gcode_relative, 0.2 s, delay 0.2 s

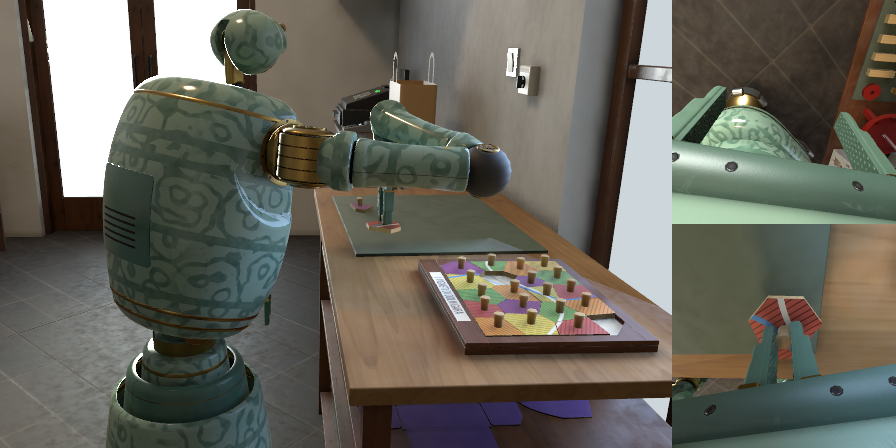R 394 -201 876, 0 0 -100, -45 -89 0, 14. L 348 255 491, -1 0 -100, 65 -76 0, 110. Base. Camera -627 -1061 1243, 68 68 -28, 71 -71 2

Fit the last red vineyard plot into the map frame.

T1 G91 G1 X1.1 Y-53.3 Z1.1 A0.0 B0.1 C15.7 S0.3
